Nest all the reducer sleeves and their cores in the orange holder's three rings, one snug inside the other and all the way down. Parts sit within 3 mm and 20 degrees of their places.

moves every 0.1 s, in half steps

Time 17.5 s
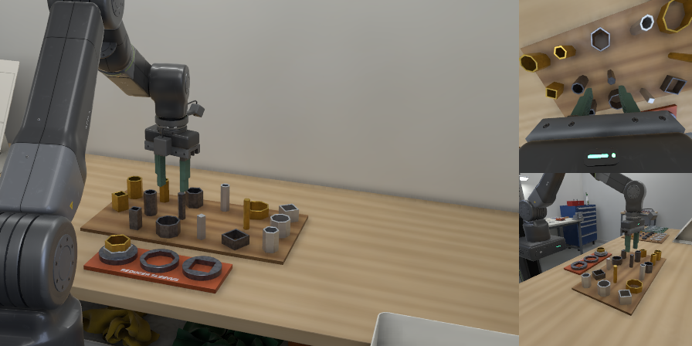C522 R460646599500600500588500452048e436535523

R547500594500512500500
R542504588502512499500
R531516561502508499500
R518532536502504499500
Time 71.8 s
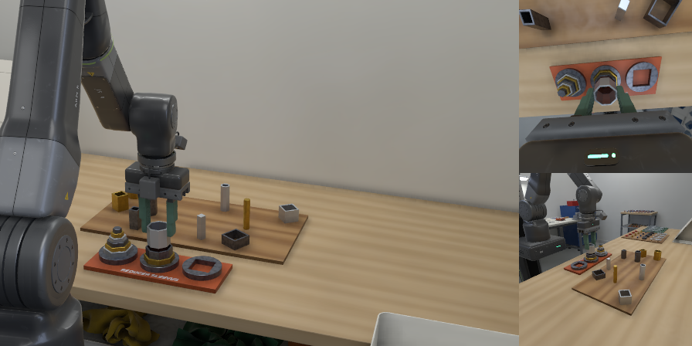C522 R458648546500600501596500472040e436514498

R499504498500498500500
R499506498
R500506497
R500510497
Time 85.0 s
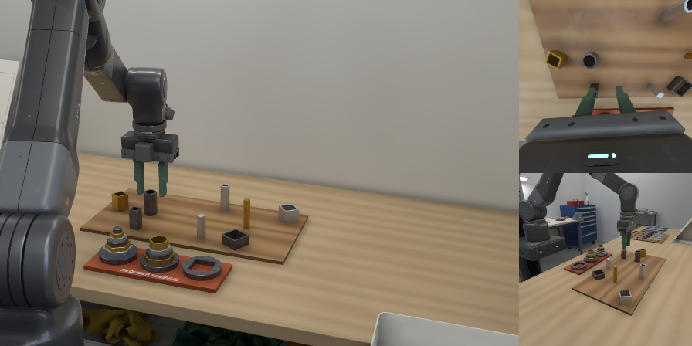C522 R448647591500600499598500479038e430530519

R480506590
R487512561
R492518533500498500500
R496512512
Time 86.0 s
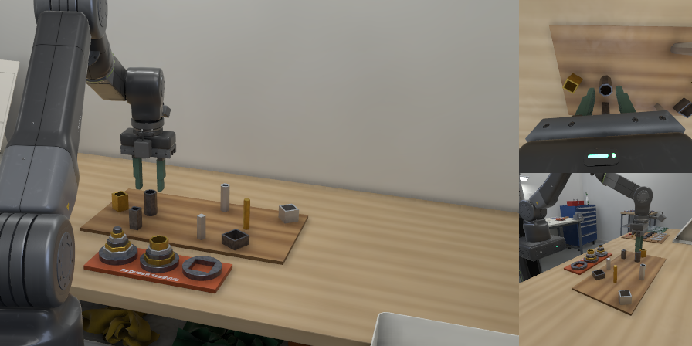C522 R445650603500600500598500481038e429540528

R502518496
R502524496
R500520497500500500480
R500512497
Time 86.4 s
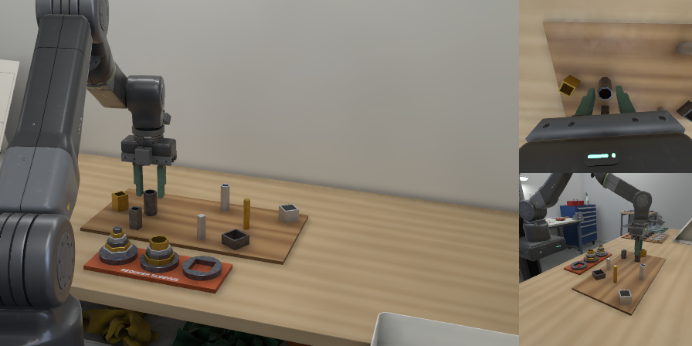C522 R445655603500600500598500481038e429542530

R500506497
hold
R502502499
R502502499500500500490
R502502499500500500490
R501498494
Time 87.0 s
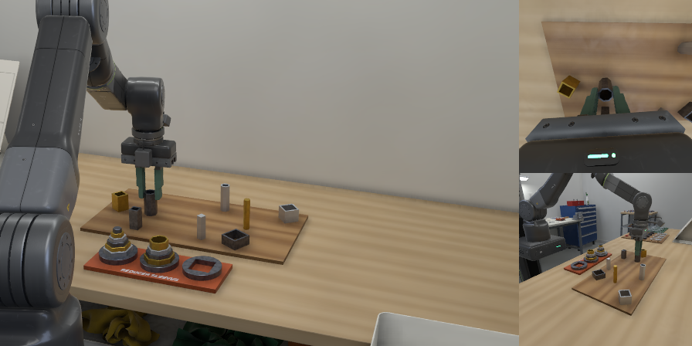C522 R445655603500600500598500482026e429542530

R503488490
R506468474500502500500
R510440451
R515428428501504502500
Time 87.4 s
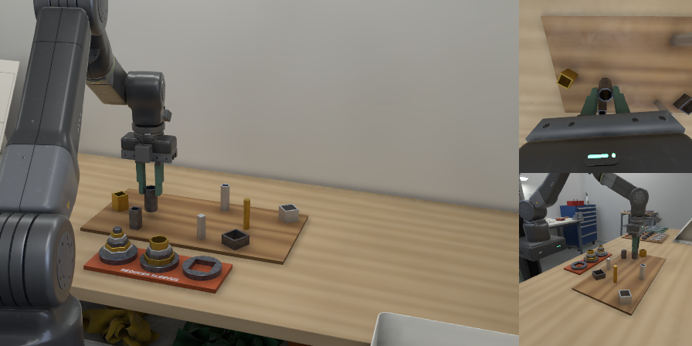C522 R446651600500600500598500481026e429536525

R520430415500504500500
R523450408500504500500
R522474406500504500500
R521490405498504501500
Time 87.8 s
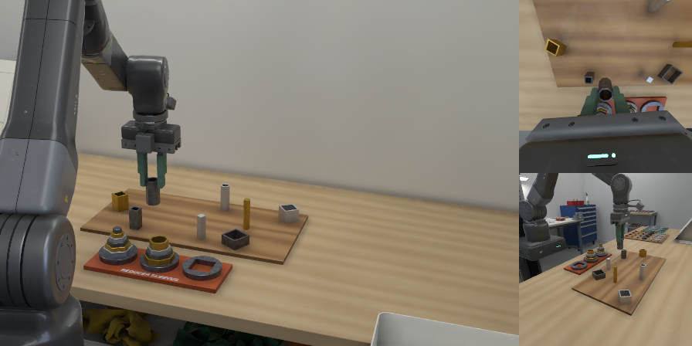C522 R450639582500600501598500478026e432521509

R522496406497504500500
R522498406499504498500
R522498406500504500500
R518498411500504500500
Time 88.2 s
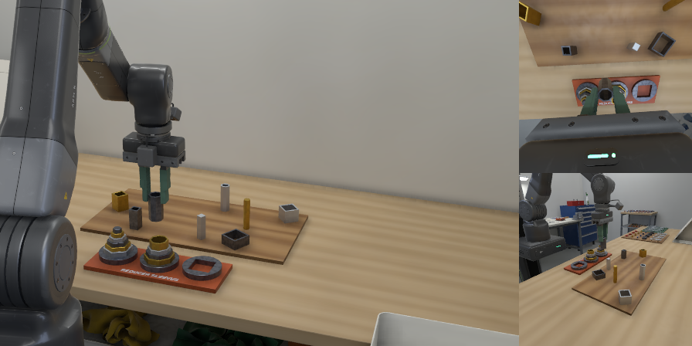C522 R455638562500600500597500475026e433514498

R516500422500504500500
R513504442
R507510465
R503510483500502500500
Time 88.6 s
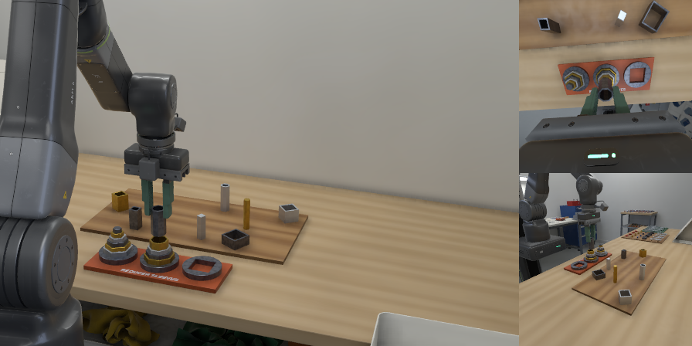C522 R458639547500600500596500473026e435510491

hold
hold
hold
R500500497
R500504497500502500500
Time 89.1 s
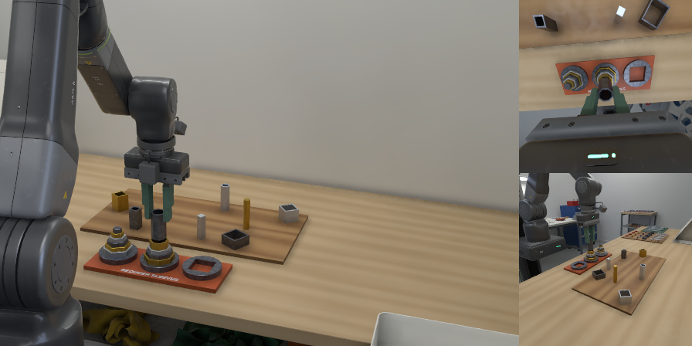C522 R458641546500600500596500472026e435510492

R500506497
R499508498
R499510498
R499512498
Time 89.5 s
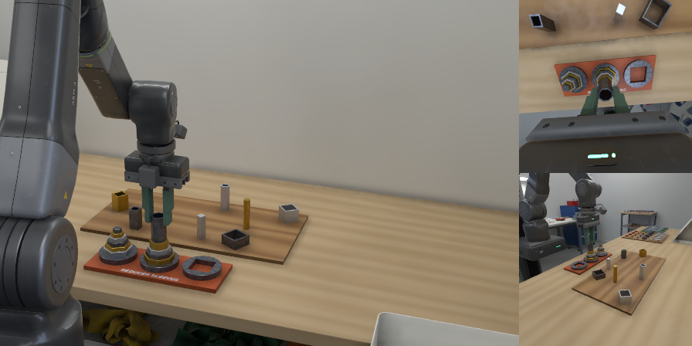C522 R458643546500600500596500471026e435511493

R499520498
R499530498
R499538498
R499542498
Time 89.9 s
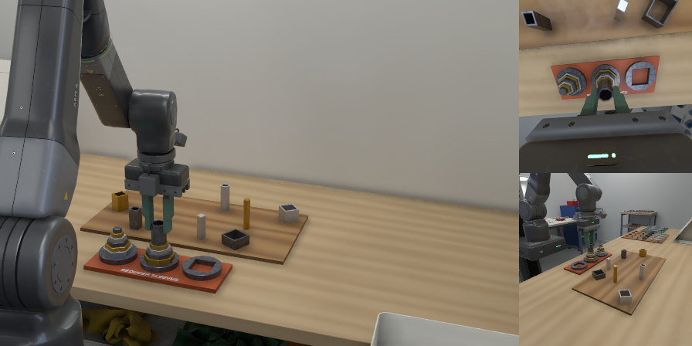C522 R458647546500600501596500472026e435513497

R500540497
R500538497
R500532497
R499526498
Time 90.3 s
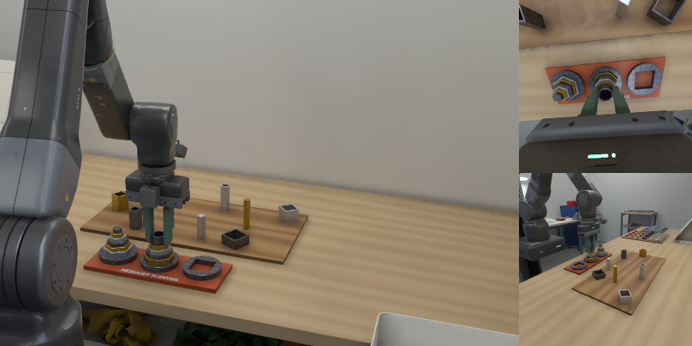C522 R458652546500600501596500472026e436516501

R499520498
R500518497
hold
hold
R500508497500500500510
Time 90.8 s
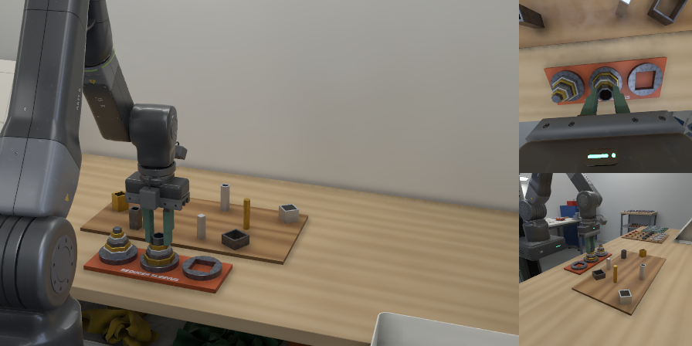C522 R458653546500600500596500471026e436516502

R500500497500500500512
R500498497
hold
hold
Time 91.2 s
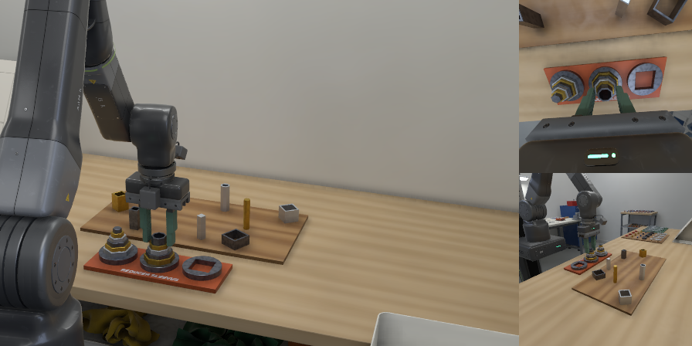C522 R458653546500600500596500471038e436516501

R499494498
R500482500
R502472503
R508468519500498500500
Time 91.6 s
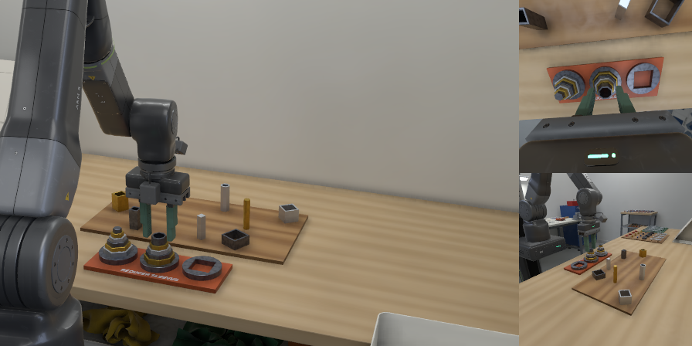C522 R458651546500600500596500471038e436515499

R518472539500494500493
R530484567500492500500
R538494588500490500500
R543500599500490500500
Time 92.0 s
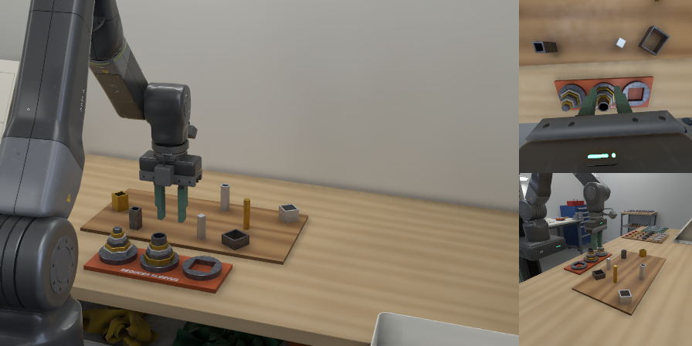C522 R463646557500600500597500476031e439518504

R544500601500490500500
R544500601500490500500
R546498602502490499500
R546498602502488499500
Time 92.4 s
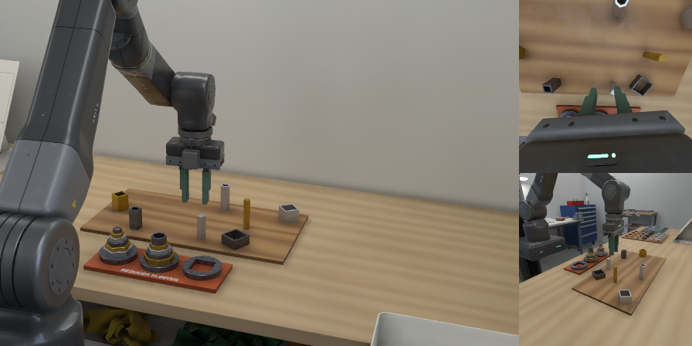C522 R473646579500600499599500483031e444529517

R544498601502488499500
R543500599502490499500
R541500596502490499500
R533498577500492500500
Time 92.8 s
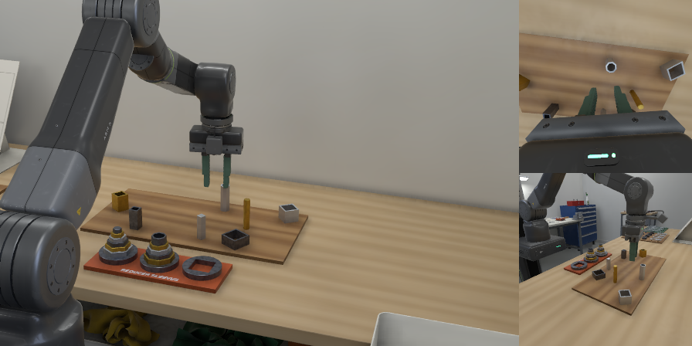C522 R483646604500600500600500493031e449544529

R524500554500494500500
R512504528
R504510509
R502508499503500500500
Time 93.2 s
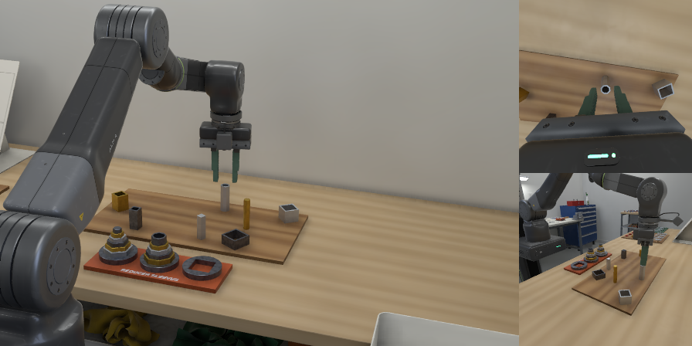C522 R487647611500600499600500495031e451552534

hold
R499498498
hold
hold
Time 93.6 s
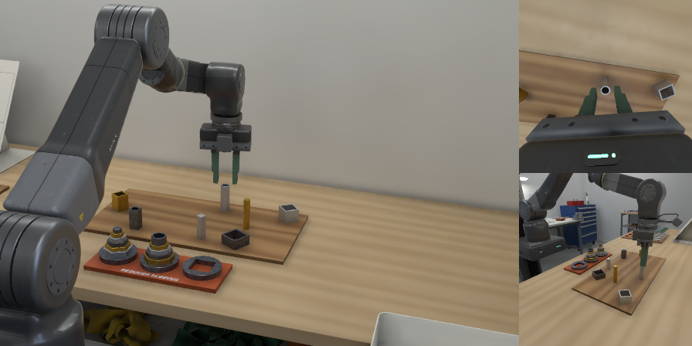C522 R487648611500600500600500495031e451552534

hold
R500508497
R499518496
R499522496
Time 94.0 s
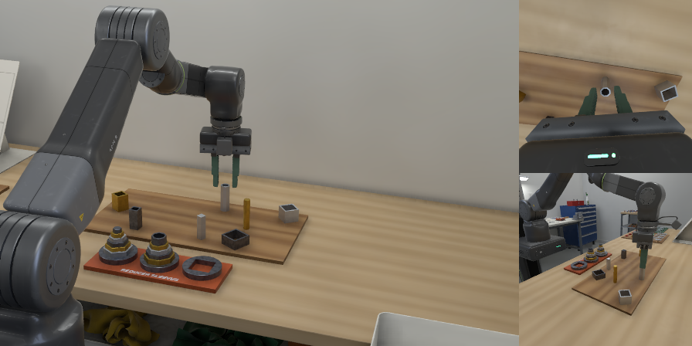C522 R487650611500600500600500495031e451553534

R499520498500500500481
R499514498
R499508498
hold
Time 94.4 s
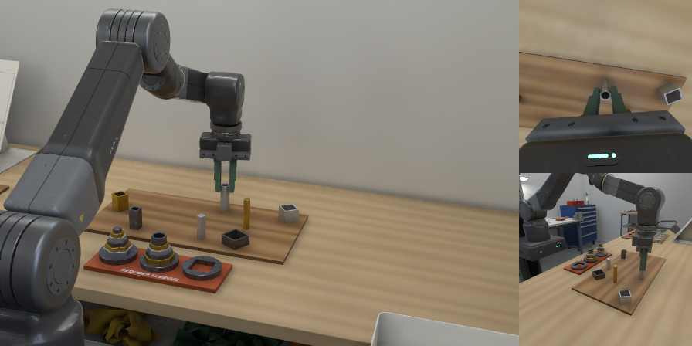C522 R487653611500600500600500495019e451554535

R499502498500500500490
hold
R499500498
R498494494
R494482485
R487456468500504500500
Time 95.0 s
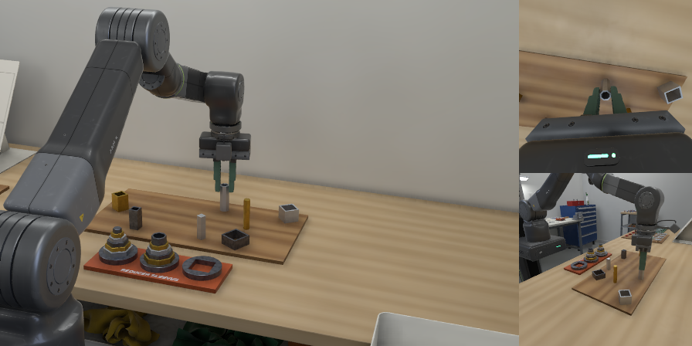C522 R486652610500600500600500495019e451553534

R479436449500506500500
R470426430500508500500
R465430419500508500500
R463448416500508500500
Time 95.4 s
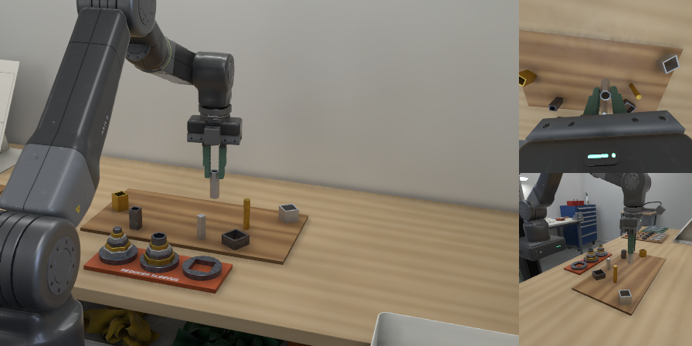C522 R480638597500600501599500490019e447535522

R463470416500508500500
R463486416498510501500
R464494415498510501500
R464498415499508498500
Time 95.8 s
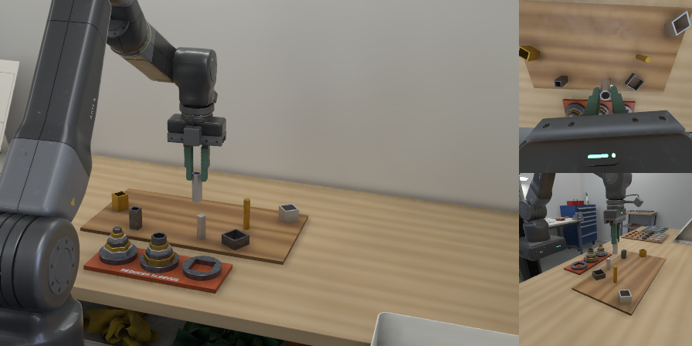C522 R472634579500600500599500483019e442522509

R461498415499508498500
R461498415500508500500
R464498415500510500500
R467498418498510501500
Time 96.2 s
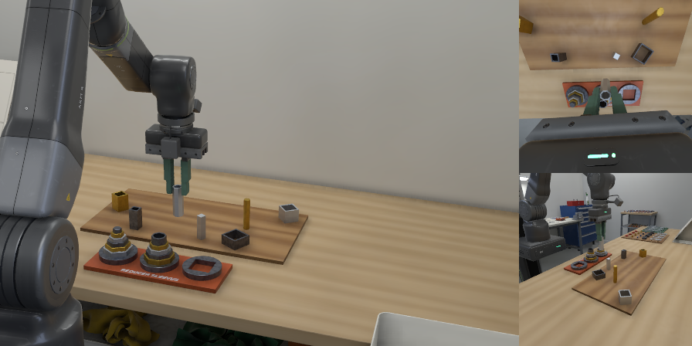C522 R464634561501600501597499477019e437513497

R467498423498508501500
R472500436500506500500
R479502453500504500500
R489506474
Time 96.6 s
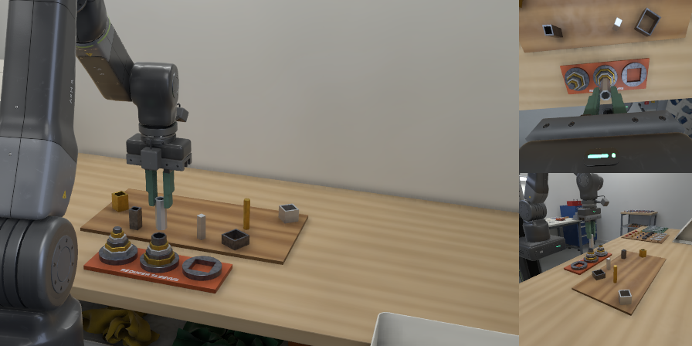C522 R459635548501600500596500472019e434509489

R497510490
R499508498
hold
hold
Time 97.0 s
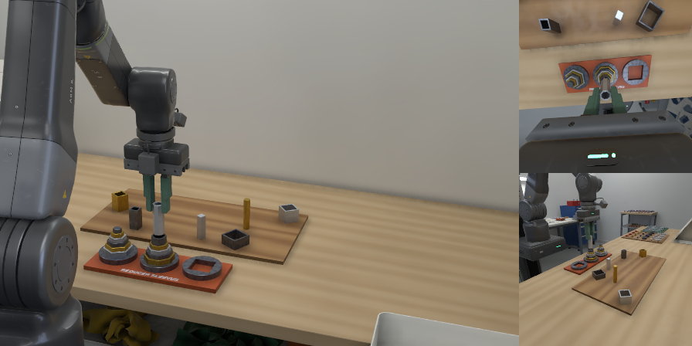C522 R458636546500600500596500472019e434509489

R500498497
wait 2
R499500498500502500500
R499504498
R499506498
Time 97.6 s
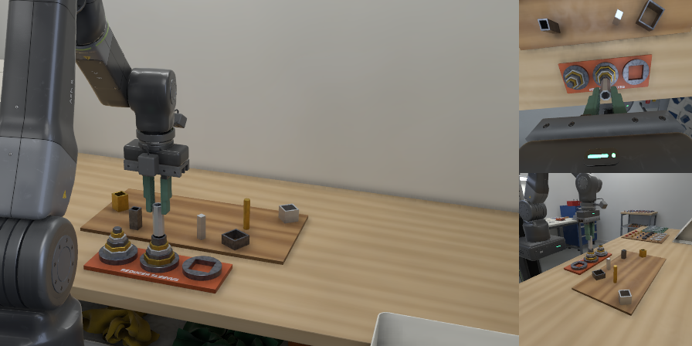C522 R458637546500600500596500471019e434509489

R500508497
R500510497
R500516497
R499524498
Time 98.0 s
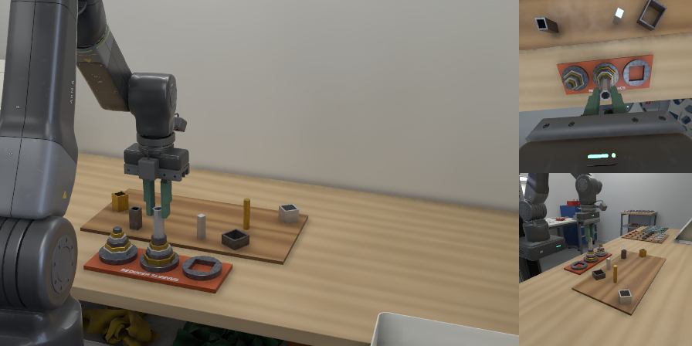C522 R458639546500600500596500471019e435510491

R499534498
R500544497
R500548497
R500548497
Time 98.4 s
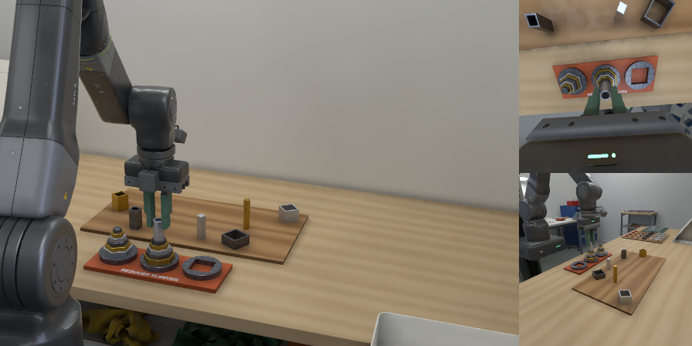C522 R458646546500600500596500471019e435512496

R500544497
R500538497
R500534497
R500528497
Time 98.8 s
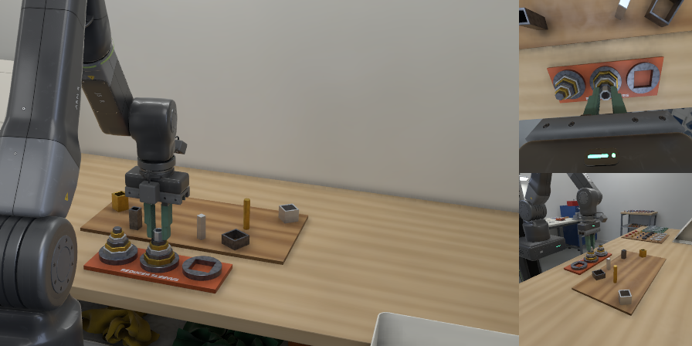C522 R458651546500600500596500471019e436515500

R500522497
R500518497
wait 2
R500508497500500500510
R500500497500500500512
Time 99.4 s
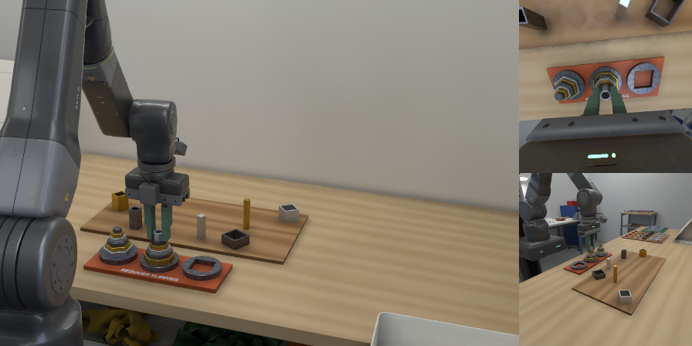C522 R458651546500600500596500471019e436515500

R500498497
hold
hold
R499496498
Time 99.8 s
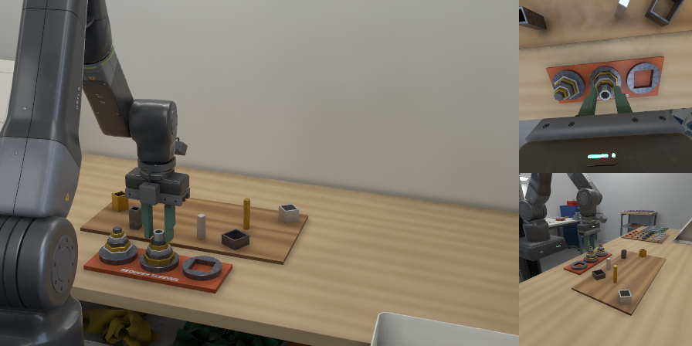C522 R458651546500600500596500471031e436515500

R503484500
R507468507500500500494
R527456525500502500500
R547456545500504500500
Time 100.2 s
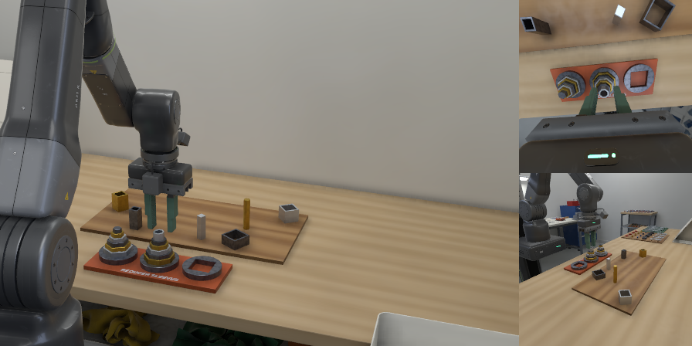C522 R460645549500600500596500471025e436513497

R564472563500504500500
R575490574500506500500
R581498580500506500500
R581500580500506500500
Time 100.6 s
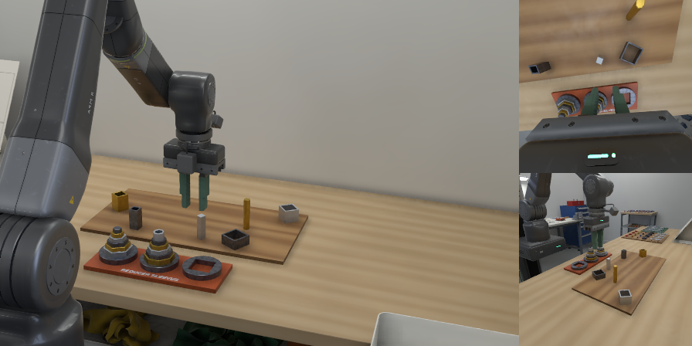C522 R476642564500600500594500467025e444519505

R580500578502504499500
R577500578502504499500
R574504573502506499500
R566512566
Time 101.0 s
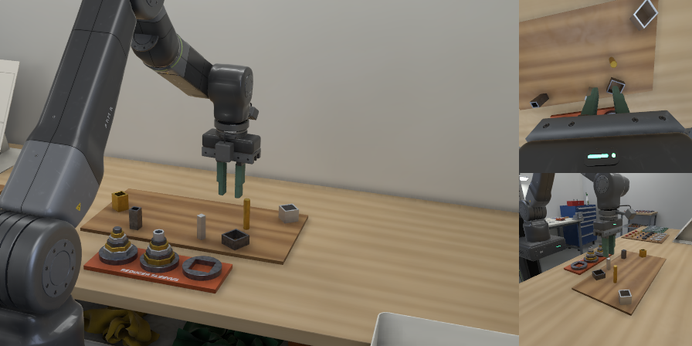C522 R493642581500600500593500463025e453530516

R546520544502504499500
R525522524
R509512509
hold
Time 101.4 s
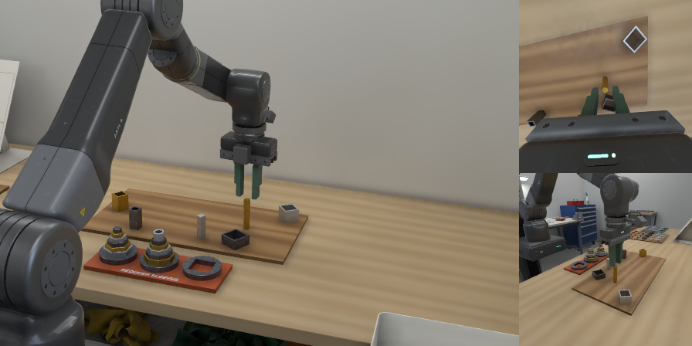C522 R500646587500600500592500462025e458538521

hold
hold
R496508498
R496518498
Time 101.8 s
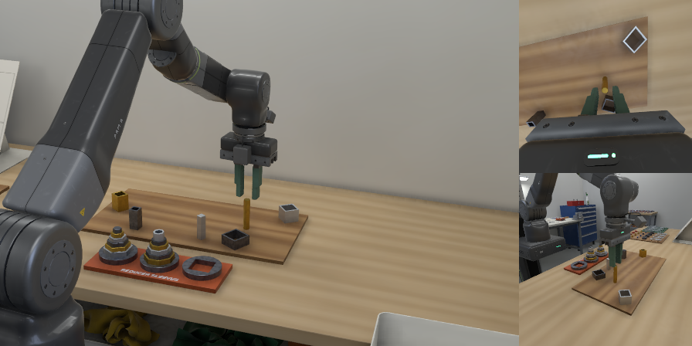C522 R500647587500600500592500462025e458538521

R496524498
R499520498500500500482
R499514498
hold
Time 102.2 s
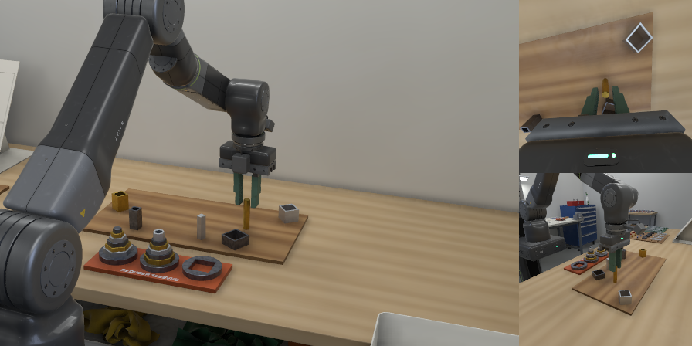C522 R499651587500600500592500462025e458540523

R499502498
hold
hold
hold
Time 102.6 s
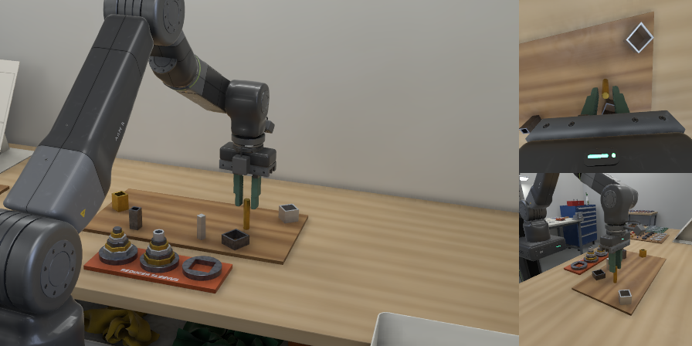C522 R499652587500600500592500462025e458540523

hold
R499498498500500500482
hold
hold
R497492495
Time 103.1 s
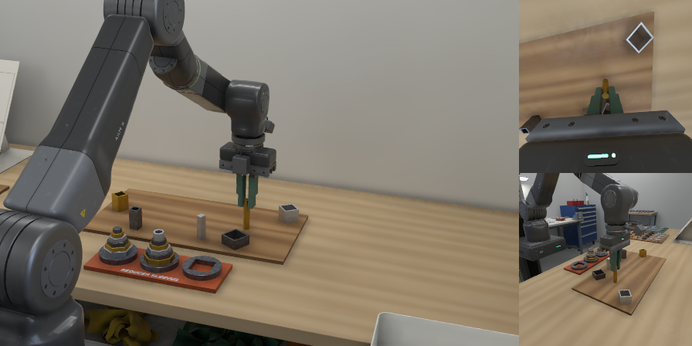C522 R499652587500600500592500462012e458540523

R490480490
R477458477500498500500
R463440462500496500500
R451428449500496500500
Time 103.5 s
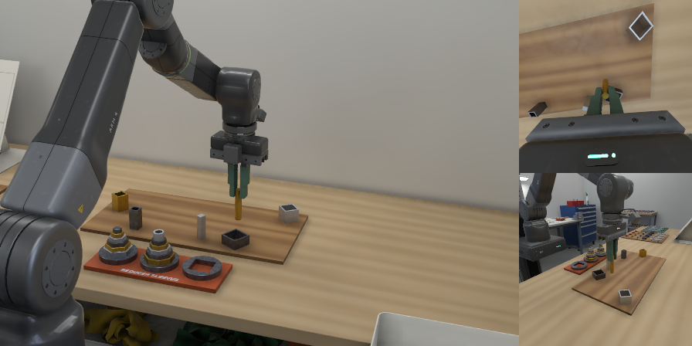C522 R494642582500600500593500463012e455533518

R443428440500496500500
R438438436
R435454436498496501500
R438474436498496501500
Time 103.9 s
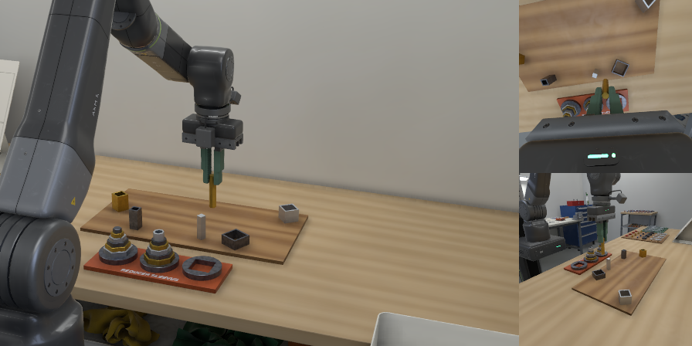C522 R482631570500600500594500466012e446519504

R438490436500496500500
R438498436500496500500
R438498436498496501500
R439498438498496501500
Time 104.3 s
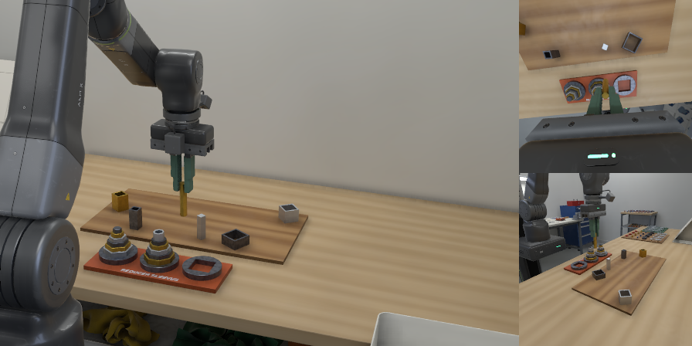C522 R467630555500600500595500469012e439511493

R444500442500496500500
R454500452
R469502466500498500500
R483508483
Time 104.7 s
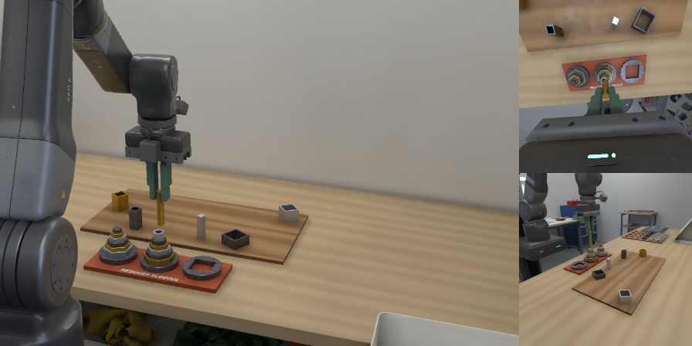C522 R458631547501600500596499471012e434507485

R493510493
hold
R500502497
hold
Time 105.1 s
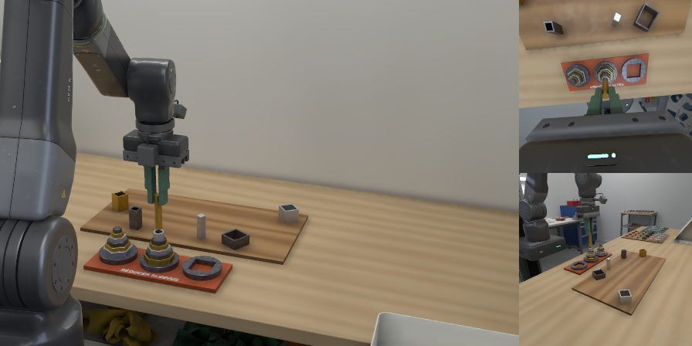C522 R458632546500600500596500471012e434507486

hold
R500500500
R499502498
R499506498
R499508498
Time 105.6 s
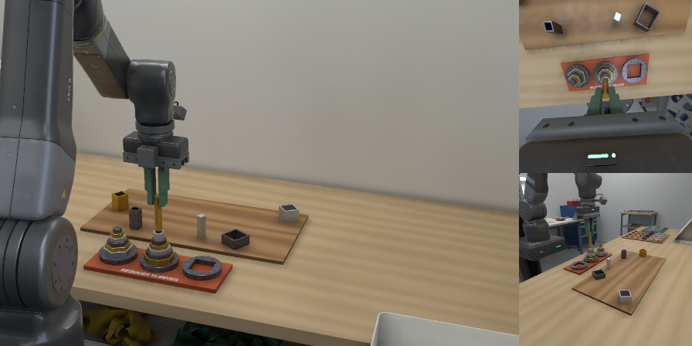C522 R458633546500600500596500471012e434508487

R500510497
R500512497
R500518497
R500528497
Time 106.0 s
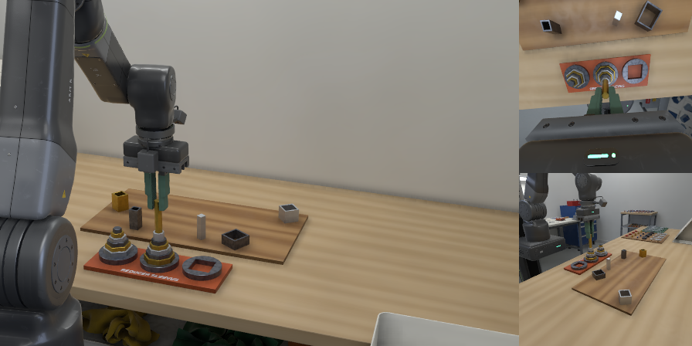C522 R458636546500600500596500471012e434509488

R500538497
R500546497
R500548497
R500546497
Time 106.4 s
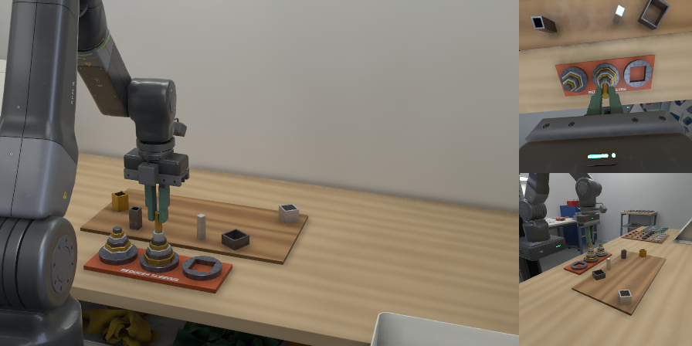C522 R458642546500600500596500471012e435511493

R500542497
R500538497
R500532497
R500526497
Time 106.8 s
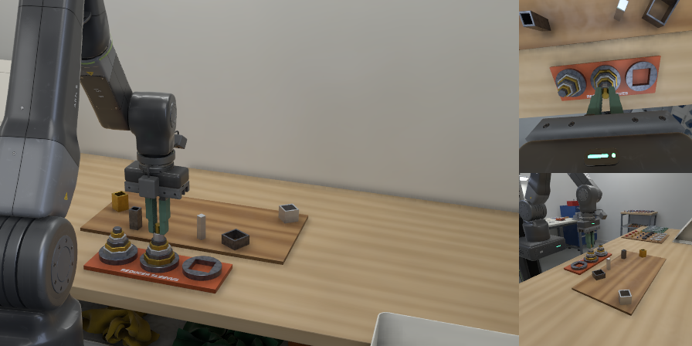C522 R458648546500600500596500471012e435514498

R500524497
R500520497
hold
hold
R500508497498500501510
